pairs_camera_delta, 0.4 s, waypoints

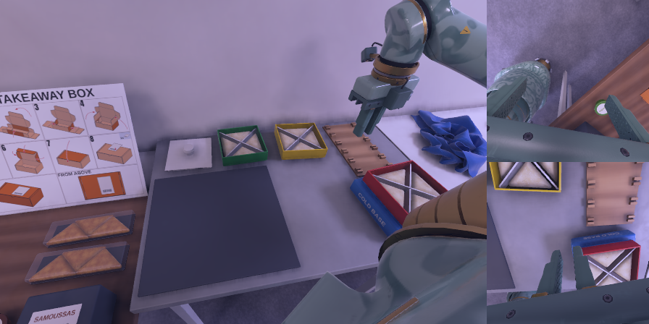R 273 -74 492, 0 70 71, 94 -24 23, 16. L -441 379 69, 1 70 71, -64 -54 55, 110. Base. Head -40 46. Camera 470, 0 -70 -71

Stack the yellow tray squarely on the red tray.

R: position x=-29 y=+8 z=+49 rotation rx=+0.6 ry=+29.2 rz=+29.6 | L: position x=+0 y=+0 z=+0 | base forward=+0 left=+0 turn_left=+0.0 | head pan=+0.1 tilt=+0.0
